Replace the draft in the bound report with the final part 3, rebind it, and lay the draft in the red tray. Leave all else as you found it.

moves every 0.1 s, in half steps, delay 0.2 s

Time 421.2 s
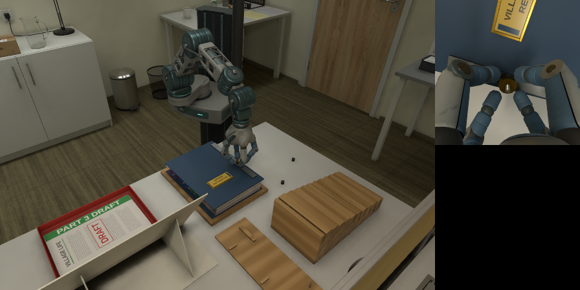C536 R518690484500600500479500598034t500474657i526500657m500526657r474500657e480597539

hold
R498500500498502500500t500510500i490500500m500490500r509500500
R498500500498504500500t500503499i495500498m500495498r505500498
Rt500503500i497500500m500497500r503500500
R500500500500510500500i501500500r504500500
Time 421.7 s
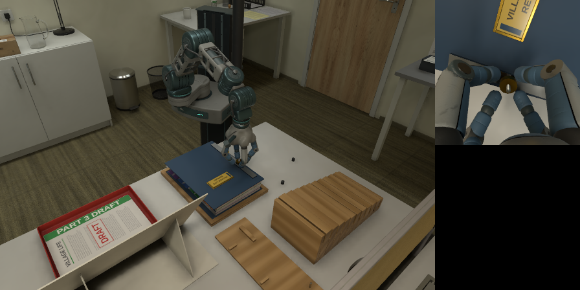C536 R518690484500600500478500598031t500475657i525500657m500525657r475500657e480597539

R500498500500546500500t500506499i492500498m500492498r507500498
R500498500500586498500t500511495i484500493m500484493r515500493
R500500500500608498500t500515492i477500488m500477488r521500488
R500500500500614500500t500513493
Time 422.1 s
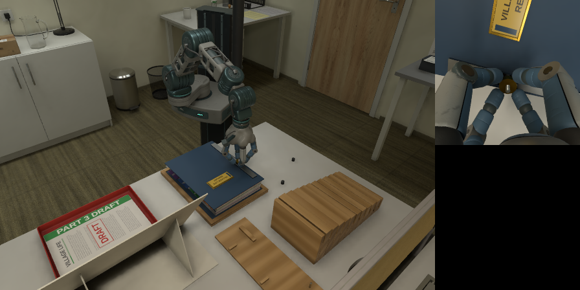C536 R518690484500600499492501600024t500479657i522500657m500522657r480500657e481596539

R500500500502614500500m500480489
R500498500500614500500
R500498502500616500500
R500498502500616500500
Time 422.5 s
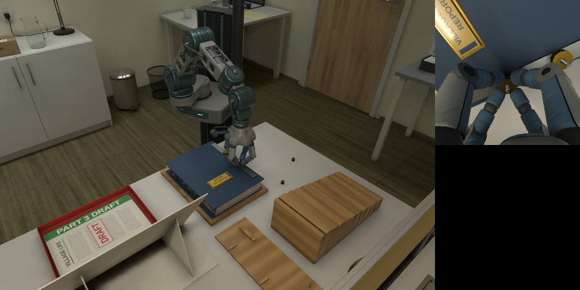C536 R518690484500600500566500575019t500481656i519500656m500519656r482500656e481595539

R500498502500616498500
R502498502500616500500
R502498502500616500500
R502498500500614500500
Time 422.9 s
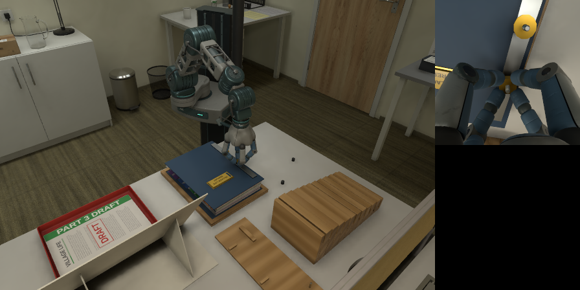C536 R518690484500600499600500501019t500481656i519500656m500519656r482500656e482594539

R502498500500614498500
R502498500500614498500e500500500
R502498500500616498500
R502498500500616498500
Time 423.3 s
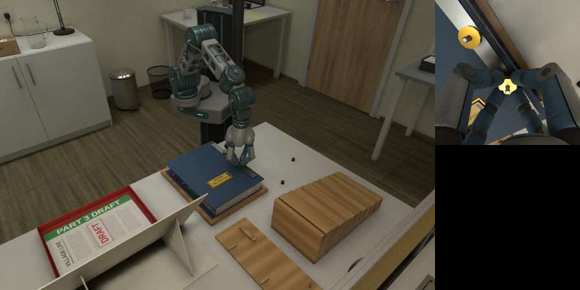C536 R518690484500600499560500420019t500481656i519500656m500519656r482500656e484593539

R502498500500616500500
R502498500500614500500
R502498500500616498500
R502498500500616498500
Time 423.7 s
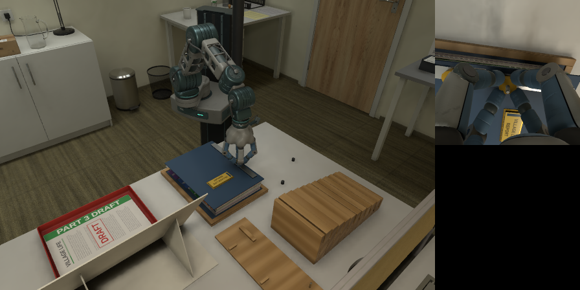C536 R518690484500600500481500402019t500481656i519500656m500519656r482500656e485592539

R502498500500616500500
R502498500500614500500
R502498500500614500500
R502498500500616498500
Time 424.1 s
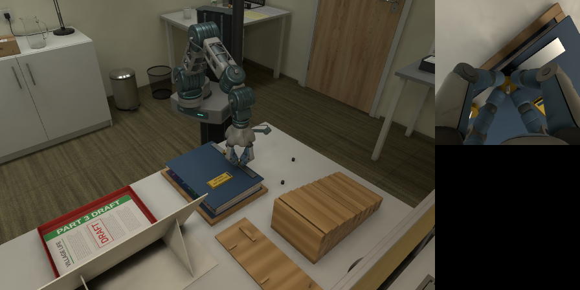C536 R518690484500600500420500440019t500481656i519500656m500519656r482500656e486591539

R502498500498616500500
R500498500498616500500
R500498500500616500500
R500498500500608498500t500509496i485500492m499484492r514500493
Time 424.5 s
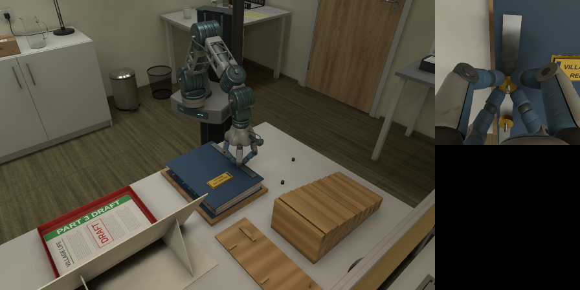C536 R518690484500600500402500519019t500481656i519500656m500519656r482500656e489590540

R500496500500568500500t500503499i495500498m500495498r505500498e500500500
R500496500500516500500t500499500i501500500m500501500r499500500
R500498500500456500500t500497500i503500500m500503500r497500500
R500498500500410500500t500496500i503500500m500504500r496500500
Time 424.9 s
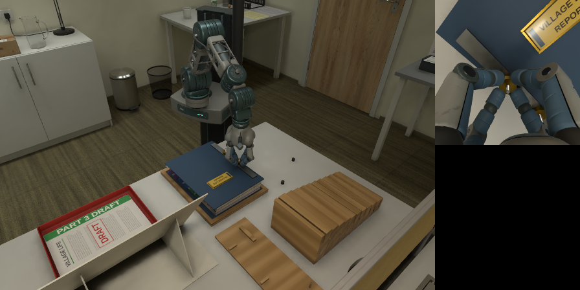C536 R518690484500600500438500578020t500481656i520500657m500520657r481500656e490590540

R500498500500388500500
R498500500500384500500
R498500500500386500500i501500500r498500500
R498500500500386500500t500498500i502500500m500502500r498500500
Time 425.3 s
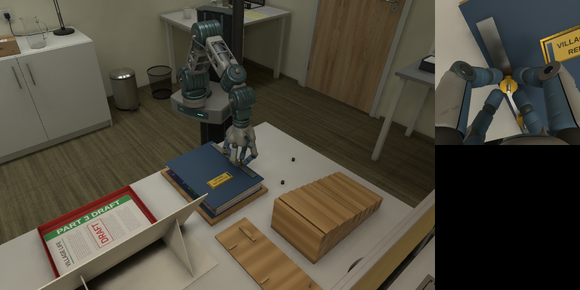C536 R519690484500600500407500537028t500477656i523500657m500524657r478500656e488590540

R500500500500384500500t500498501r497500501
R500500500500384500500t500498501i502500501
R500500500500386500500t500498501
R500500500500386500500
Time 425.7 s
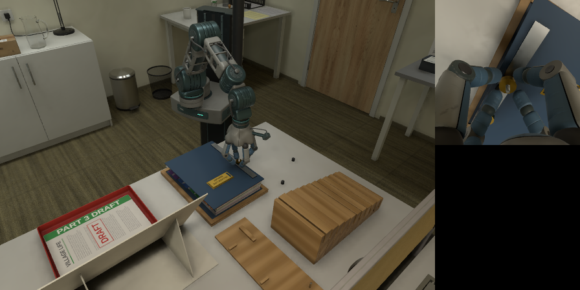C536 R518690484500600500410500456031t500475657i525500657m500525657r476500657e487591540

R500500500500384500500i501500500m500501500r499500500
R500500500500384500500
R498500500500386500500
R500500500500386500500
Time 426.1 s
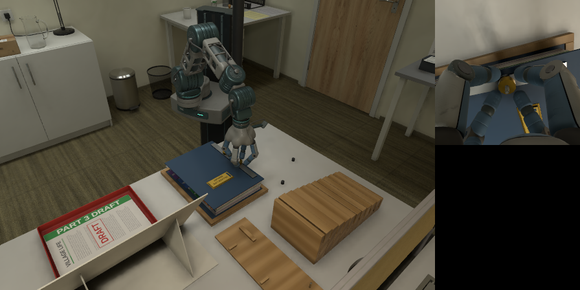C536 R518690484500600500473500404034t500474658i526500658m500526657r474500657e485592539

R500500500498384500500
R500500500498384500500
R500498500500386500500
R500500500500386502500
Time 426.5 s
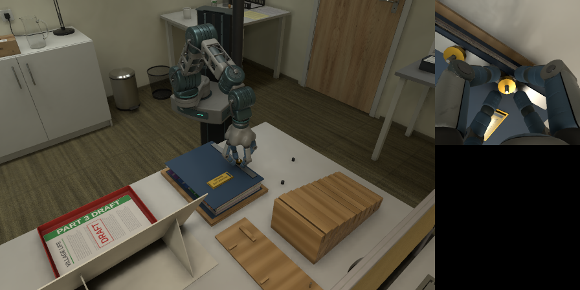C536 R518690484500600499561499421034t500473658i527500658m500527657r473500657e483593539

R500500500500386502500
R500500500500386500500
R500500500500384500500
R500500500498384500500
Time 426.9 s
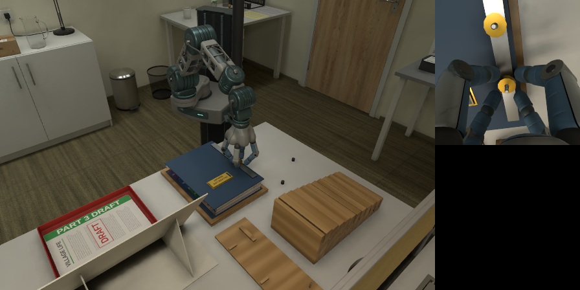C536 R518690484500600500598500482034t500473658i527500658m500527657r473500657e483594539

R500498500498386500500
R498500500500386500500
R500500500500384502500
R500500500500384500500
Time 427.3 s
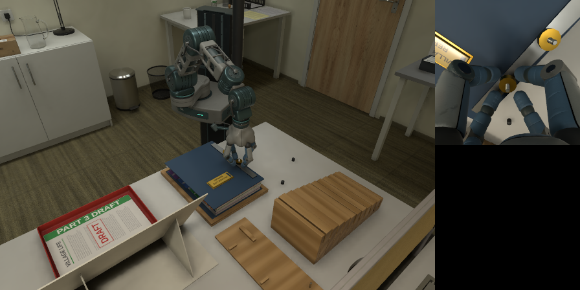C536 R518690484500600499580500560034t500473658i527500658m500527657r473500657e482595539

R500498502500386500500
R498500500500394500500
R500500500498432500500
R502500500498472500500
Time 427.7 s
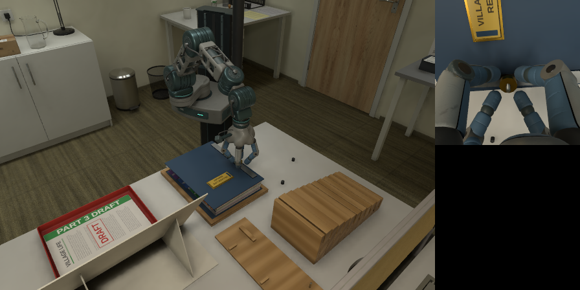C536 R518690484500600500509500600034t500473658i527500658m500527657r473500657e481596539

hold
hold
R498500500502504500500t500505500i495500500m500495500r506500500
R498502502m500490500r510500500
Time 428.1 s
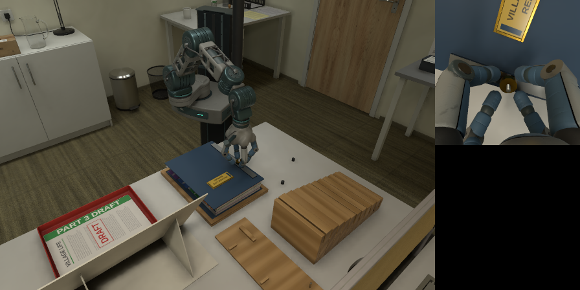C536 R518690484500600499477501597034t500473658i527500658m500527657r473500657e481596539

R500502500500504500500t500505500i495500500r505500500
R500500500500510500500t500505500i495500500m500496500r505500500
R500500500500546500500t500503500i498500500m500501500r499500500e496504501
R500500500500584500500t500506497i491500496m500491496r510500496
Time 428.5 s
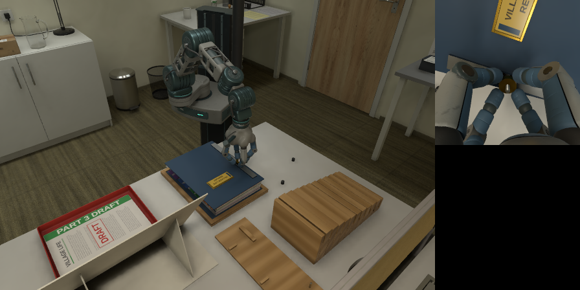C536 R518690484500600500480500598024t500478658i523500658m500521658r479500658e481596539

R498500500500608500500t500510494i483500491m500482491r518500491
R500500500500614500500t500514492i478500488m500476487r524500487
R500498500500616500500i480500489
R500498500500616500500
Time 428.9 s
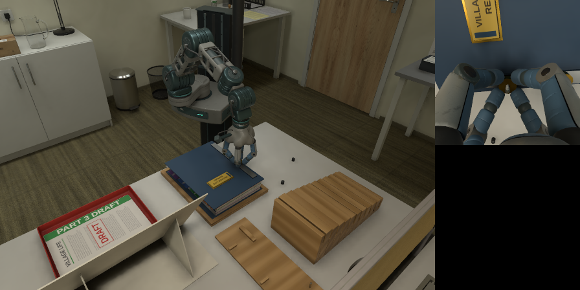C536 R518690484500600500540500592019t500481657i520500657m500519657r482500657e481596539

R500498500500616500500t500512494m500479488
R500498500500614500500
R500498500500614500500
R500498502500616500500
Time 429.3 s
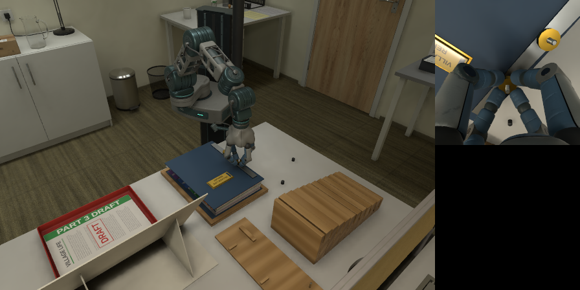C536 R518690484500600500591500541019t500481656i519500657m500518657r482500657e482595539

R500498502500616500500
R500498502500616500500
R500498502502614500500
R500498502502614500500
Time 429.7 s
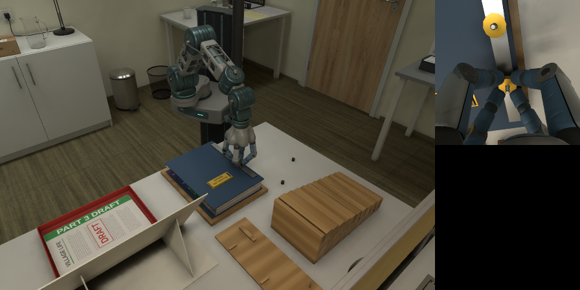C536 R518690484500600500592500460019t500481656i519500657m500518657r482500657e483594539

R500498502500616500500
R500498502500616500500
R502498502500616500500
R502498500500614500500
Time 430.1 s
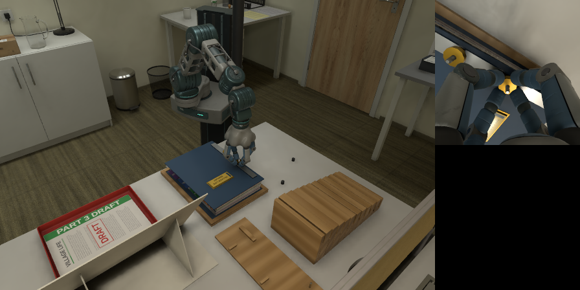C536 R518690484500600500532500405019t500481656i519500657m500518657r482500657e484593539

R502498502500614500500e500500500
R502498500500616498500
R502498500500616498500
R502498500500616500500
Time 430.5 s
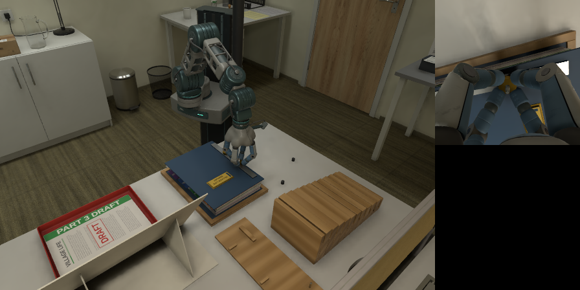C536 R518690484500600500452500412019t500481656i519500656m500518657r482500657e486592539

R502498500500614500500
R502498500500614500500i482501490m499478488r522501487
R502498500498616500500
R502498500498616500500
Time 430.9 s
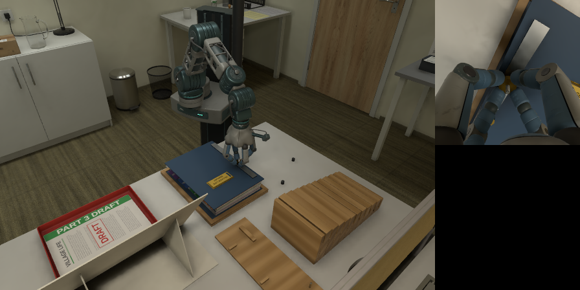C536 R518690484500600500403500477019t500481656i519500657m500518657r482500657e487591539

R502498500500616500500
R502498500500608500500t500509496i486501493m499483491r517501491
R500498500500568500500t500503499i495500498m500494498r506500498
R500498500500516500500t500499500i501500500m500501500r499500500
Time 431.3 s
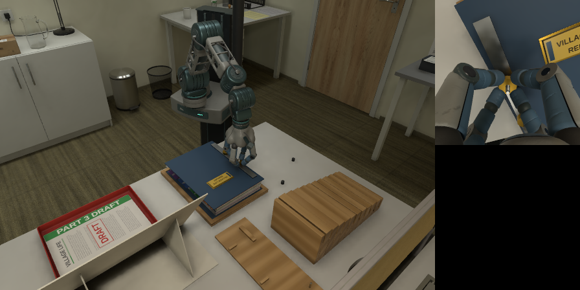C536 R518691484500600500418500557018t500481656i519500657m500518657r482500657e489590540

R500498500500456500500t500497500i503500500m500503500r497500500
R500500500500410500500t500495500i505500500m500505500r495500500
R500500500500388500500m500504499
R500500498500384500500t500498500r497500500
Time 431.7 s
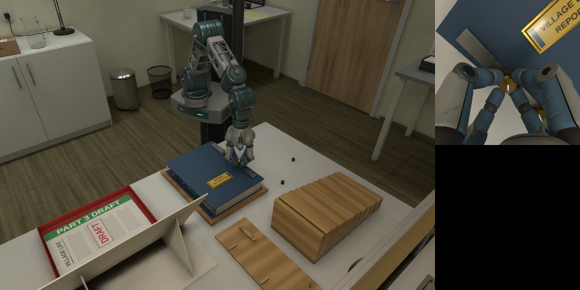C536 R518690484500600500429500570023t500479657i522500657m500521658r480500657e490590540

R500500500500386498500t500499500m500502500r497500500
R498500500500386498500t500499500i501500500m500502500r497500500
R498500500500384500500t500498500
R500500500500384500500i501500500
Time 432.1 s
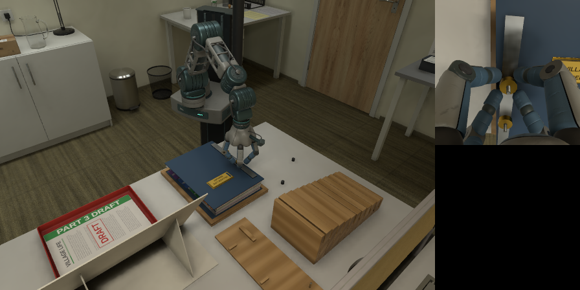C536 R519690484500600500400500496030t500476657i525500657m500524657r476500657e488591539

R500500500500386500500r499500500
R498500500500386500500
R500498500500384500500
R500498500500384500500
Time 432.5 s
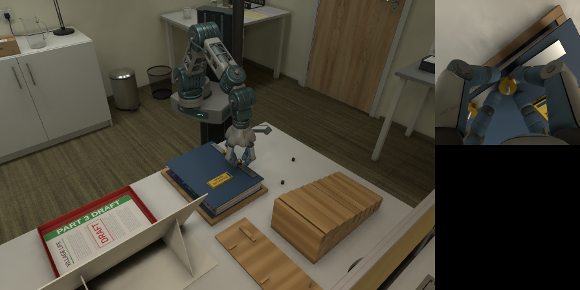C536 R518690484500600500436500423033t500474657i526500657m500526657r474500657e486591539

R498500500500386500500
R500500500500386500500
R500500500500386500500
R500500500500384500500
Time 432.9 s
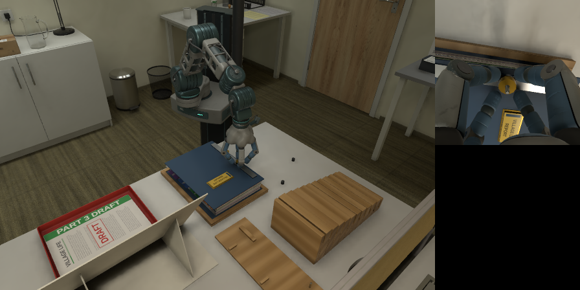C536 R518690484500600500514500401033t500474657i526500657m500526657r474500657e485592539

R500500500500384500500
R500500500500386500500
R500500500500386500500
R500500500500384500500
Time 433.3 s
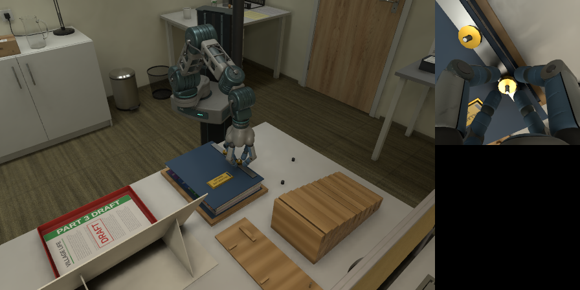C536 R518690484500600500583500444033t500474657i526500657m500526657r474500657e483593539

R500500500500384500500e490510500
R500500500500386500500
R498500500500386500500
R500500500500386500500
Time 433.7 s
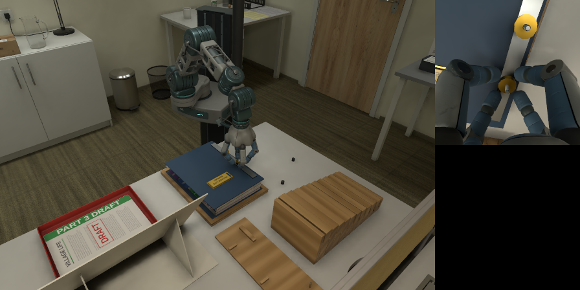C536 R518690484500600500597500524033t500474657i526500657m500526657r474500657e482595539

R500500502500384500500
R498500500498384500500
R500498500498386500500
R502498500500394500500
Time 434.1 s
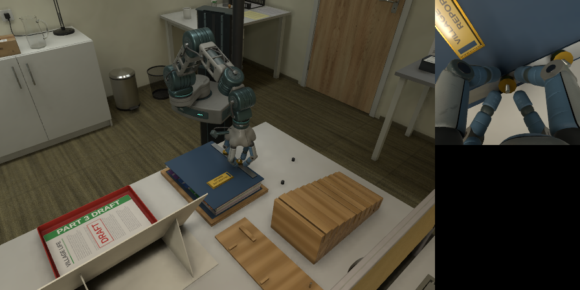C536 R518690484500600501548500588033t500474657i526500657m500526657r473500657e481596538

R500500500500432500500
R500500500500472500500
hold
R500500500
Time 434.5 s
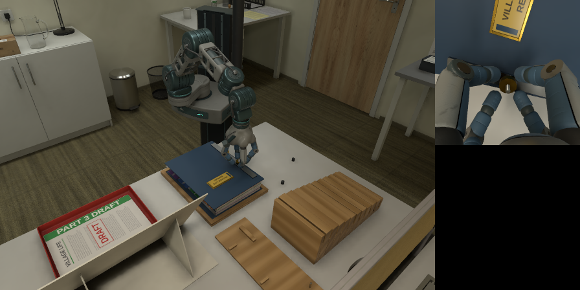C536 R518690484500600500480500598033t500474657i526500657m500526657r473500657e481597539

hold
R500500500500502498500t500510500i490500500m500491500r505500500
hold
R500500500500504500500t500504500i496500500m500496500r505500500
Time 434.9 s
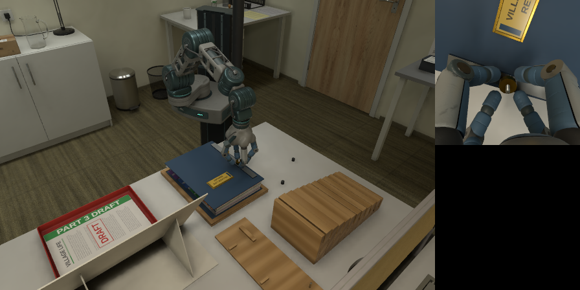C536 R518690484500600500478500598033t500474657i526500657m500526657r474500657e481597539

R500500500500504500500t500498500i501500500m500501500r505500500
R500502500500526500500r505500500
R500500500500566500500t500503499i494500498m500496499r503500499
R500500500502598500500t500509496i485500494m500486494r511500494
